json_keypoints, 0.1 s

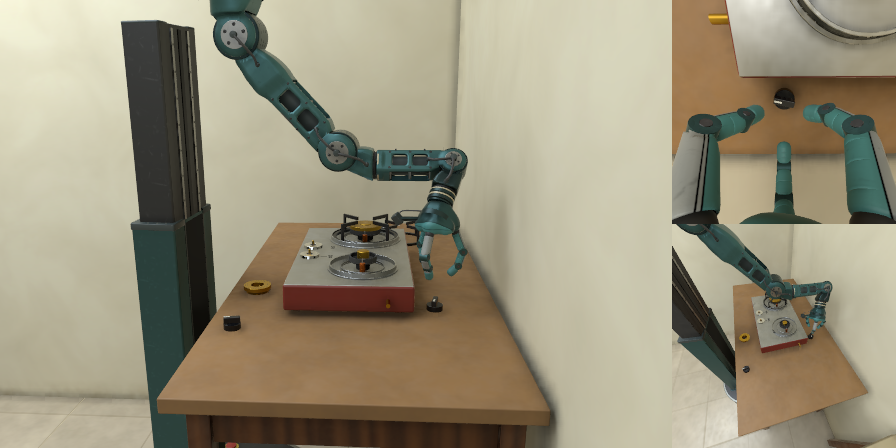R 535 -49 99, 0 0 -100, 43 90 0, 51, tips 0 -34 152, 29 17 153, -29 17 152. Base. Camera 512 -1332 527, -16 96 -24, 99 16 -1
{"arm": {"points": [535.4, -49.5, 219.2, 520.1, -81.6, 99.2, 550.5, -17.3, 99.2], "thumb": [0.0, -34.1, 152.2], "index": [29.2, 16.8, 152.7], "middle": [-29.2, 16.8, 152.3]}, "base": [0.0, 0.0, 0.000]}

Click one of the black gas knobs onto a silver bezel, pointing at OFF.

{"arm": {"points": [535.4, -49.5, 214.1, 520.2, -81.7, 94.1, 550.5, -17.2, 94.1], "thumb": [0.0, -34.2, 152.2], "index": [29.2, 17.1, 152.7], "middle": [-29.4, 16.8, 152.2]}}
